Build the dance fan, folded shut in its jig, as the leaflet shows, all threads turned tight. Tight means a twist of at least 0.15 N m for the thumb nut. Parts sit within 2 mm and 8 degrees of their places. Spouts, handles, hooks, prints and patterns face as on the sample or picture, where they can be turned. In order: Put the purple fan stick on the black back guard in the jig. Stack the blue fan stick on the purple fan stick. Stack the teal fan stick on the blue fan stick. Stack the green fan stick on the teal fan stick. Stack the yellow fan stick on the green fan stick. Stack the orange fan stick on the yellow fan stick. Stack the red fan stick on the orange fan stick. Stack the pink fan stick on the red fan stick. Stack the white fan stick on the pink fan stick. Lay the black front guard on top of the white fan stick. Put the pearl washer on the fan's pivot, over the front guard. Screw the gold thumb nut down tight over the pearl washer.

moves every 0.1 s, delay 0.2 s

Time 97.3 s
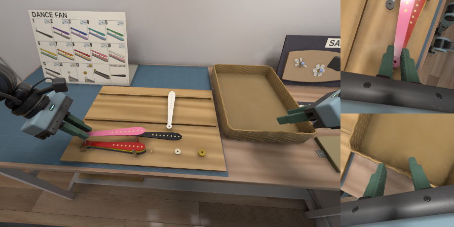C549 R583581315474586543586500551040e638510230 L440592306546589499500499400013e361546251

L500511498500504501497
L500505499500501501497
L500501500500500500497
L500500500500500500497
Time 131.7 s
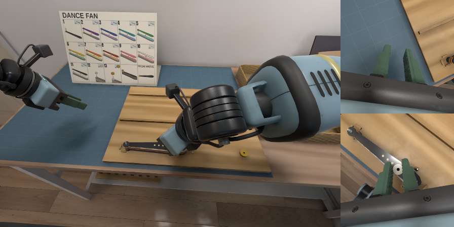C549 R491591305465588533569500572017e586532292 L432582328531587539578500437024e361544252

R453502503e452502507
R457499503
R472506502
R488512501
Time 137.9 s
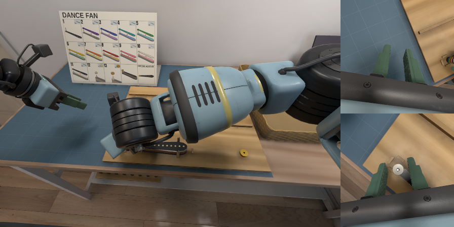C549 R467597306465587534569500572035e561536295 L432581328531587539578500437024e361543252

hold
R502488500500499500500
R506479499500496500503
R515484499499490499500
R523494498499484499500
R527498498500481499500
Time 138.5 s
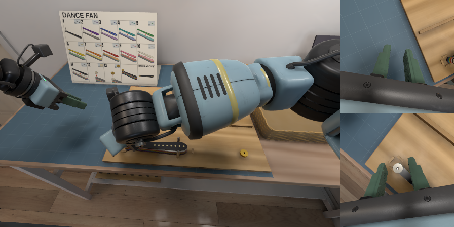C549 R469592305463587532566500575038e566533295 L432581328531587539578500437024e361543252

R527499498500481499500
R527500497499481499500
R528500497499481498500
R528500498499481498500e528500492
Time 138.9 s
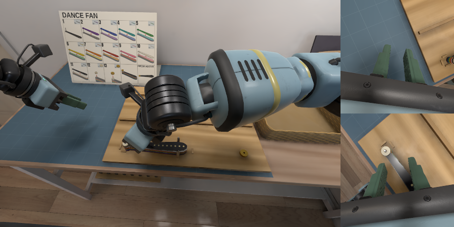C549 R480591304458588520542499591038e582534293 L432581328531587539578500437024e361543252

R527501498499482498500e528500491
R524505498500484499500 Le500501500
R520511498500486499500
R512519499500492499500
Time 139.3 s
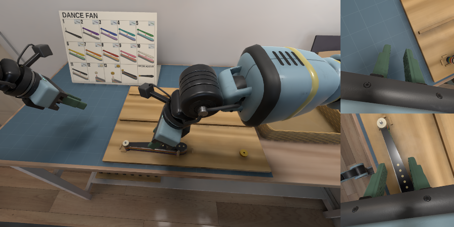C549 R492592303456590507516500599038e594536289 L432582328532586539578500437024e361544252

R504523501
R500525500
R499521500e498509501
R499512500e498503501
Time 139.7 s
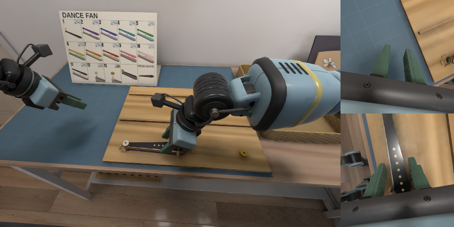C549 R497600303456590503506500600038e596541288 L432581328531587539578500437024e361544252

hold
hold
R500500500500500500497
R500500500500500500496
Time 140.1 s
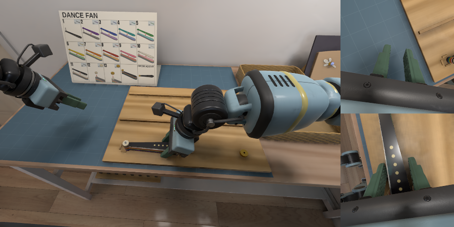C549 R497604303456590503506500600038e596542289 L432581328531587539578500437024e361543252

hold
R500500500499500500497
hold
R500500500500500500497
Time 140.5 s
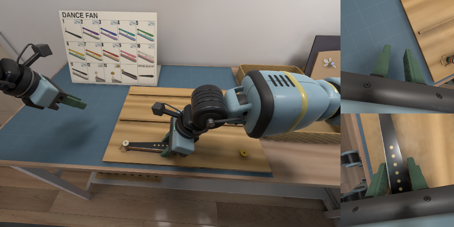C549 R497604303456590503506500600031e596542289 L432581328531587539578500437024e361543252

hold
R500500500500500500497
hold
hold
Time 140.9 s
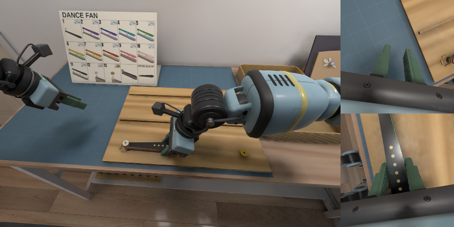C549 R497604303456590502506500600027e595542289 L432581328531587539578500437024e361544252

hold
hold
R500500500500500500510
hold
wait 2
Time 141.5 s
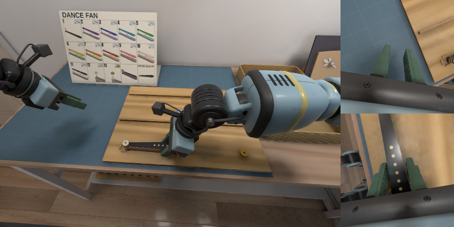C549 R497604303456590502506501600037e596542289 L432581328531587539578500437024e361544252

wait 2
R500489500
R502477499501499500500
R510471499501496498500
R519472499501492496497
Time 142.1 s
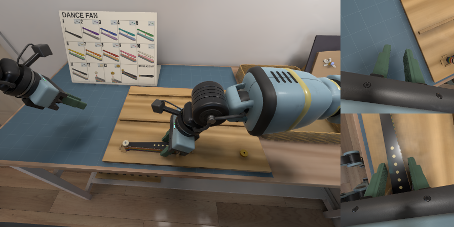C549 R497599303456590502505500600037e596540288 L432581328531587539578500437024e361543252

R529482498502488494500
R536495496503486492500e520491489
R539501497503485492500e520493488
R540501497503484492500e520494487
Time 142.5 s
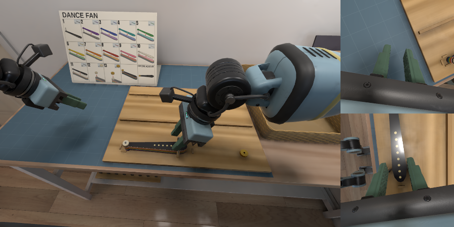C549 R509591302464593499489497599034e603534285 L432581328531587539578500437024e361544252

R540501497503484491500e519494487
R540501497504484491500
R539501498503484492500
R540501498503484492500
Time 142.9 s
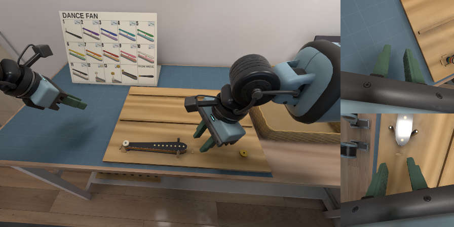C549 R526592300476597496465495593034e612532279 L432582328531587539578500437024e361544252

R540501498503484491500
R539500498504485491500e515493484
R538500498503485492500
R537500498503485492500
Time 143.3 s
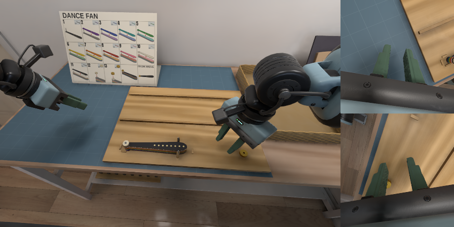C549 R544592299490599497443496582034e620531271 L432582328531587539578500437024e361544252

R530500499503488493500
R520500499502492495500
R510500500
R503500500500499499500
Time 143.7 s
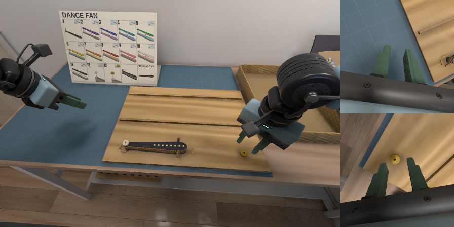C549 R558592299500600500428500570034e626530265 L432581328531587539578500437024e361543252

hold
hold
R500510501
R499520501
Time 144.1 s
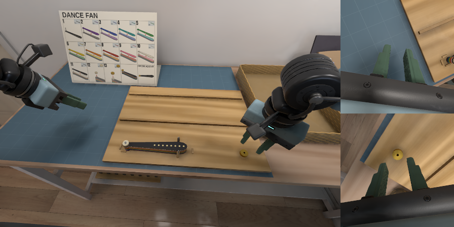C549 R558592298500600500428500569034e627530265 L432581328531587539578500437024e361543252

R499523501
R500522500
R500519500e499506502
R500514500
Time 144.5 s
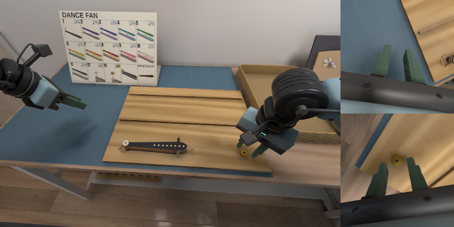C549 R558601299500600500428500569034e626535266 L432581328531587539578500437024e361543252

R500507500
hold
R500500500
R500500500500500500495
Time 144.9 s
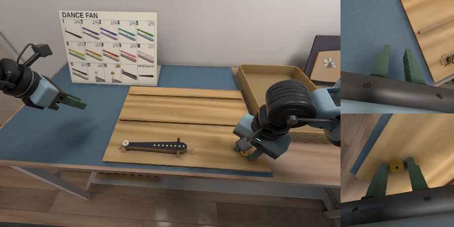C549 R558605299500600500428500569034e626536266 L432581328531587539578500437024e361543252

hold
R500500500500500500495
hold
R500500500500500500495
hold
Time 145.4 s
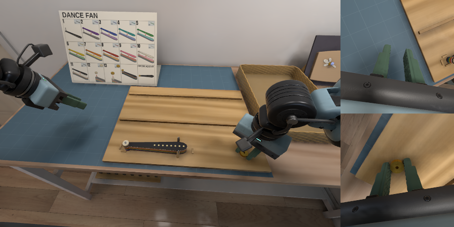C549 R558605299500600500428500569024e626536266 L432581328531587539578500437024e361543252

hold
hold
R500500500500500500495
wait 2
R500488500
R499475500
R496463500500498500500
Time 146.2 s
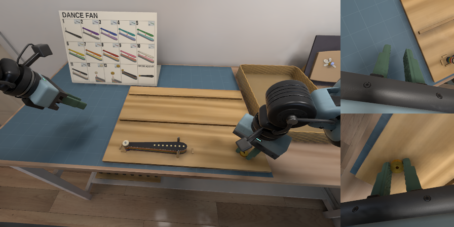C549 R558603299500600500428500569022e626535266 L432581328531587539578500437024e361543252

R491459500500495500500e493478503
R480472501500489500500
R470490502500484500500
R465499503500482500500
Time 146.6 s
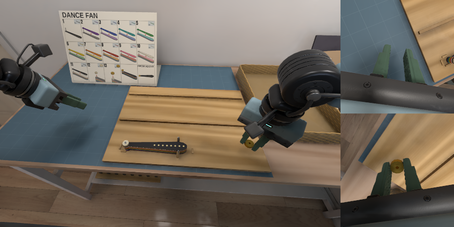C549 R551588299500600500420500560022e623528268 L432581328531587539578500437024e361544252

R464500502500481500500
R465500502500482500500
R465500502500482500500e472496520
R466500502500482500500
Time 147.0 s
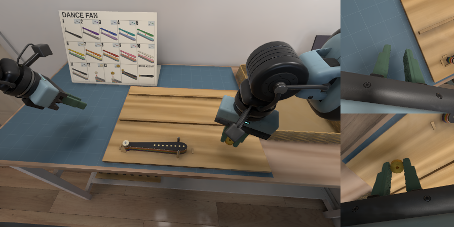C549 R538588300501600500408500539022e611527279 L432581328531587539578500437024e361543252

R466500502500481500500
R465501501500481500500
R465500502500482501500
R466500502500482501500
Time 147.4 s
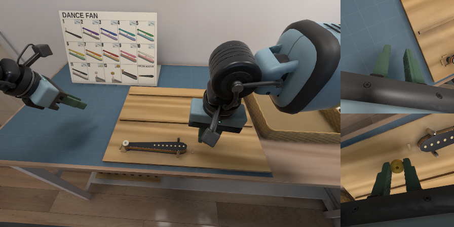C549 R522588301501600500401501511022e597527287 L432581328531587539578500437024e361544252

R466500502500482500500e468499511
R465500502501482500500e465499510
R465500502501482500500e467499508
R465500502500482500500
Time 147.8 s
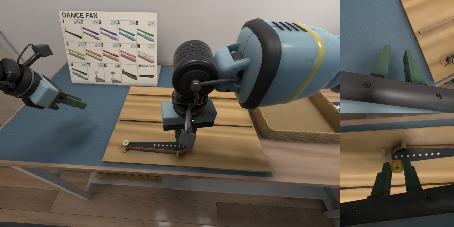C549 R507588302501600500401501483022e583527292 L432581328531587539578500437024e361543252

R465500502500481501500
R466500502500482501500
R466500502501482500500
R465500502501481500500
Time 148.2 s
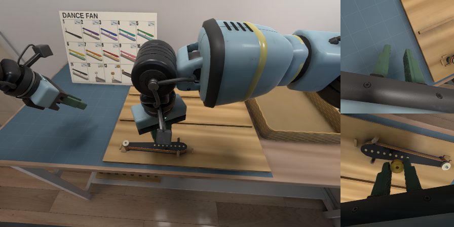C549 R492588303500600500410500456022e568528294 L432582328531587539578500437024e361544252

R465500502500482500500
R466500502500482500500
R468500502501483501500
R474500502501487501500
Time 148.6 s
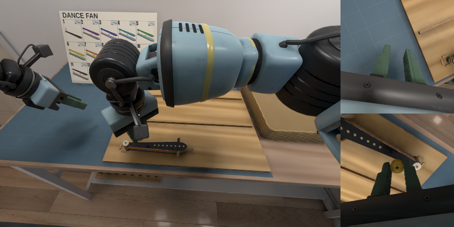C549 R476588304501600500426500433022e552530294 L432582328531587539578500437024e361544252

R482500501500490500500
R491500500
hold
hold
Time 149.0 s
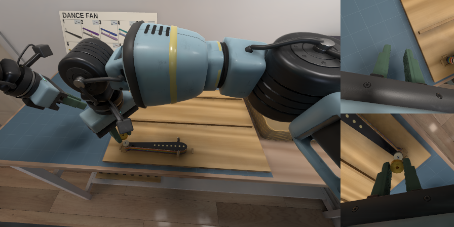C549 R468588304500600500437500422022e544531292 L432582328531587539578500437024e361544252

hold
hold
R500502500500496500500
R500504500500492500500
R500507500500488500500
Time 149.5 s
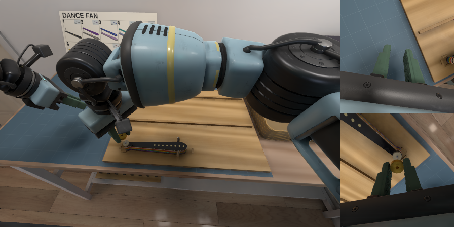C549 R468588304500600500437500422022e544531292 L432582328531587539578500437024e361544252

R500509501500485500500
R500509501500484500500
R500509500500484500500
R500508500500487500500
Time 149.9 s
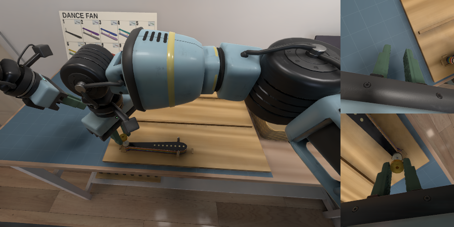C549 R468592304500600500454500411022e544534293 L432582328531587539578500437024e361544252

R500506500500490500500
R500504500500494500500
R500504500
R500504500
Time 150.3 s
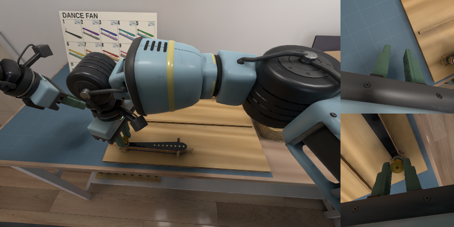C549 R468595304500600500471500404022e544536293 L432582328531587539578500437024e361544252

R500504500
hold
R500502500
hold
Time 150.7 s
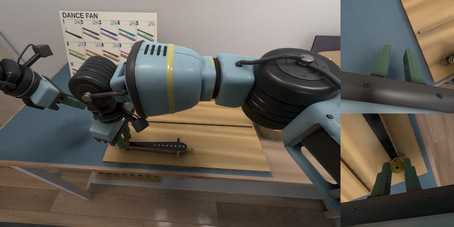C549 R468596304500600500472500404022e544536293 L432582328531587539578500437024e361544252

hold
R500502500500523500500
R500502500500546500500e499496500
R500502500500555500500
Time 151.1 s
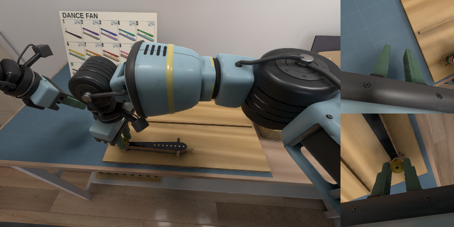C549 R468596304500600500468500405022e544536293 L432582328531587539578500437024e361544252

R500502500500556500500
R500502500499555500500
R500502500499556500500
R500502500500556500500
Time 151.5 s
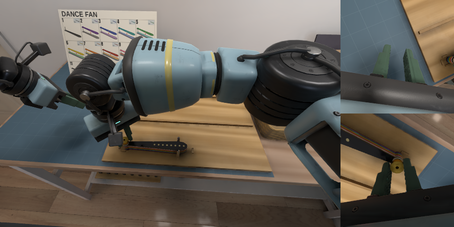C549 R468595304500600500409500458022e543533292 L432580328531587539578500437024e361543252

R500502500500556500500
R500502500500556500500e499495499
R500502500500556500500
R500502500499556501500
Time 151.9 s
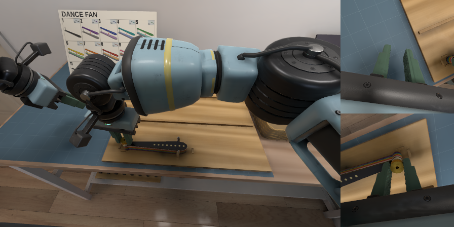C549 R468595304500600500408500539022e543532292 L432580328531587539578500437024e361543252

R500501500499556501500
R500501500500556500500e499493499
R500501500500556500500
R500501500500555500500
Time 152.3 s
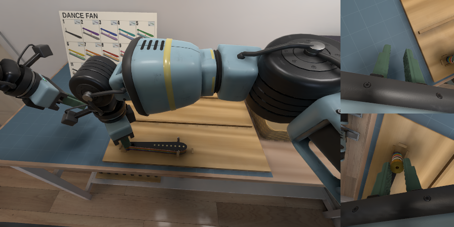C549 R468596304500600500468500595022e543530292 L432581328531587539578500437024e361544252

R500501500500554500500
R500501500500555500500e501504501 Le500499500
R500501501499556500500
R500501501499555501500
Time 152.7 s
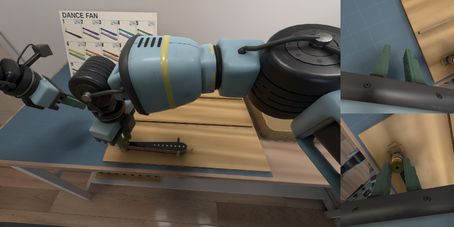C549 R468596304500600500549500587022e543529292 L432581328531587539578500437024e361543252

R500501501500555500500
R501501500500555500500
R501501500500555500500e502503502
R501501501500555500500
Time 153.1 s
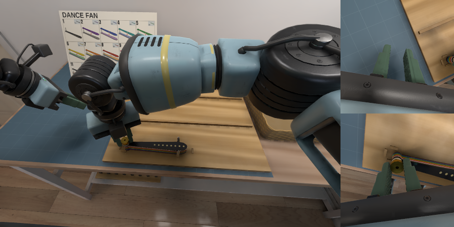C549 R468596304500600500598500522022e543528292 L432581328531587539578500437024e361543252

R500501501500555501500
R500501501500554501500
R500501500500555501500
R501500500500556500500e501502501
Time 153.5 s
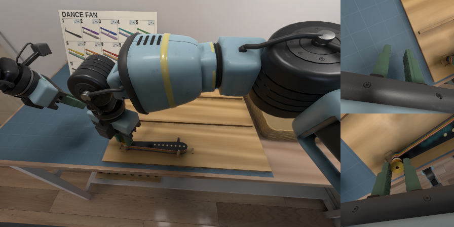C549 R468595304500600500582500443022e543527292 L432581328531587539578500437024e361543252

R501500500499552500500
R501500501499532500500
R500500501500511500500
R500500500
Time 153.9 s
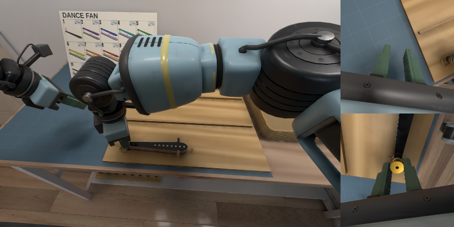C549 R468596305500600500519500402022e543528292 L432582328531587539578500437024e361543252

hold
R500500500500500500510
R500500500500500500508
hold
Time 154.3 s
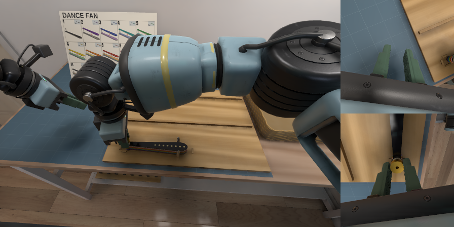C549 R468596305500600500515500401022e543528292 L432582328531587539578500437024e361543252

hold
R500500500500496500500
R500500500500477500500
R500500500500457500500
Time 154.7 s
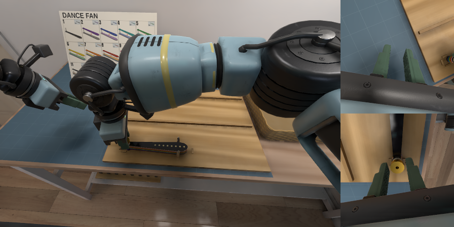C549 R468596305500600500518500402030e543528292 L432582328531587539578500437024e361543252

R500500500500447500500
R500500500500445500500
R500500500500445500500
R500500500501445500500
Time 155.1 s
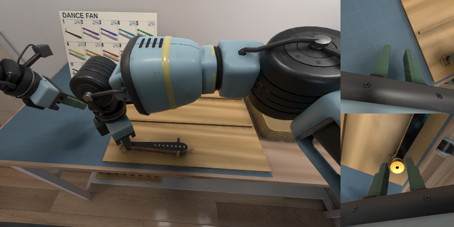C549 R468596305500600500572500431030e543531292 L432582328531587539578500437024e361543252

R500501500501445500500
R500500500500446500500
R500500501500446500500
R500500500500445500500
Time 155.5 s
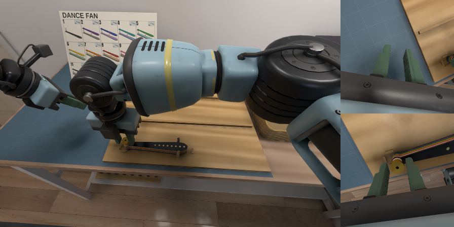C549 R468596304500600500600500507030e544533293 L432582328531587539578500437024e361543252

R500500500500445500500
R500500500500445500500
R500500500500445500500
R499500500500445501500
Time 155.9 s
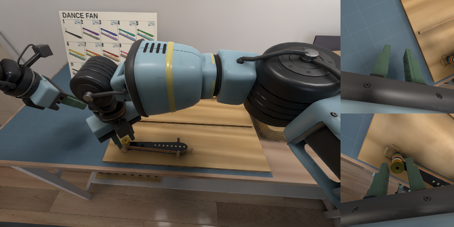C549 R468596305500600500554500584030e544535293 L432582328531587539578500437024e361543252

R500500500500445501500
R500500500501446500500
R500500500501446500500
R500500499500445500500
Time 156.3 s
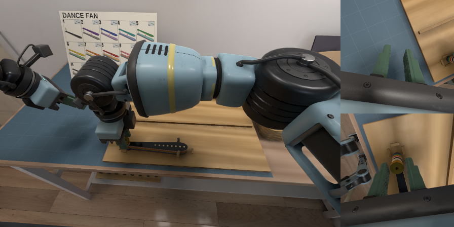C549 R468596305500600500483500599030e544537293 L432582328531587539578500437024e361543252

R500500500500445500500e500499500
R500500500501445500500
R500500500501444500500
R500500500500445500500
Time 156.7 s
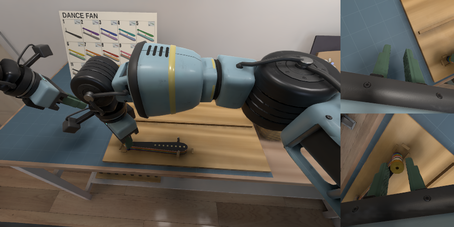C549 R468596305500600500416500554030e544537293 L432581328531587539578500437024e361543252

R500500500500446500500
R500500500500446500500
R500500500501445500500
R500500500501445500500
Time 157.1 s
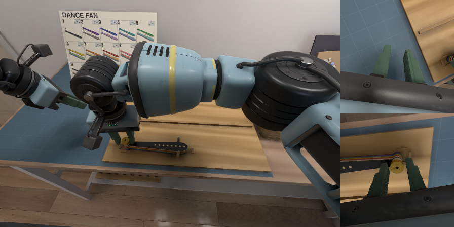C549 R468596304500600500403500474030e544538293 L432581328531587539578500437024e361543252

R500500500500446499500
R500500500500449499500
R499500500500468500500
R500500500500489500500
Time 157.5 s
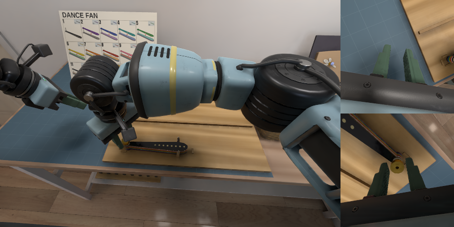C549 R468596305500600500454500411030e544539293 L432581328531587539578500437024e361543252

R500500500
R500500500500500500495
hold
R500500500500500500495
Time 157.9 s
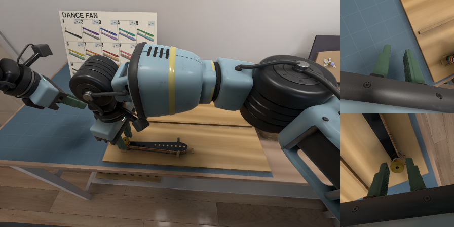C549 R468596304500600500471500404030e544539293 L432581328531587539578500437024e361543252

R500500500500500500495
R500500500500500500495
hold
R500500500500504500495
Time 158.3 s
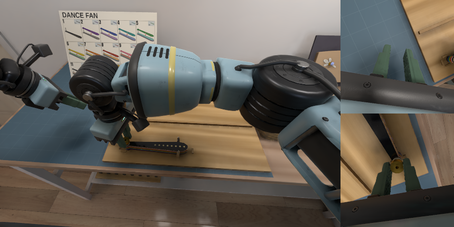C549 R468596305500600500471500404021e544539293 L432581328531587539578500437024e361543252

R500500500500524500500
R500500500500544500500
R500500500500553500500
R500500500500555500500e499496500
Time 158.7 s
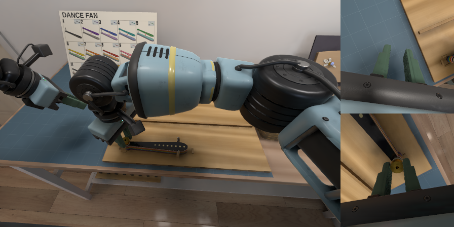C549 R468596305500600500440500420021e544539293 L432581328531587539578500437024e361543252

R500500500500555501500
R500500500500555501500
R500500500499555500500
R499500500499555500500
